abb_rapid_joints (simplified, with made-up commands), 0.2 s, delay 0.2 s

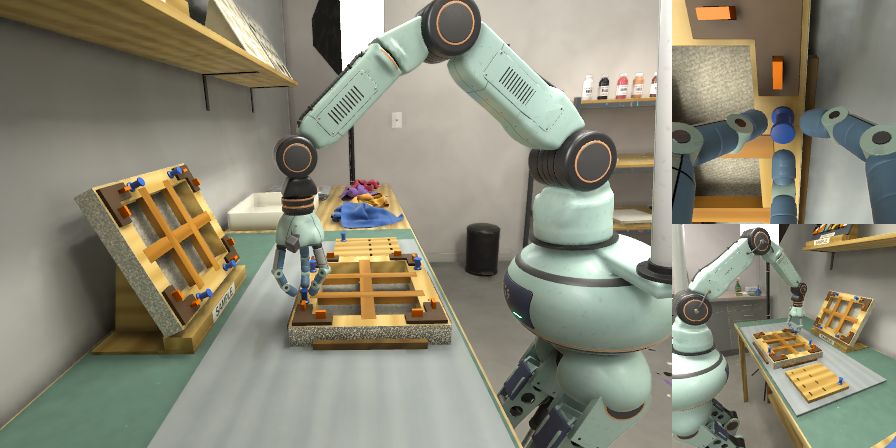R joints -14 36 90 -2 47 45, 526 132 84, 0 0 -100, 87 -50 0, 27, tips 0 -22 147, 18 11 147, -18 10 147. Torso joints 288. Base. Camera 417 848 398, 5 -97 -26, -100 -5 -4
MoveAbsJ [-13.7,36.4,89.5,-2.3,47.3,45.0], v10, fine, tool0;
g_MoveTo 26.7;
Set_thumb [0.0,-21.6,146.6];
Set_index [18.5,10.7,146.7];
Set_middle [-18.4,10.4,146.9];
Set_torso [288.3];
Set_base [0.0,0.0,0.0];

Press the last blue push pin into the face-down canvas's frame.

MoveAbsJ [-13.8,34.9,89.0,-2.3,49.4,45.0], v40, fine, tool0;
g_MoveTo 28.3;
Set_thumb [0.0,-21.7,146.6];
Set_index [19.4,11.6,147.0];
Set_middle [-19.3,10.8,146.9];
Set_base [-0.1,-0.1,0.0];
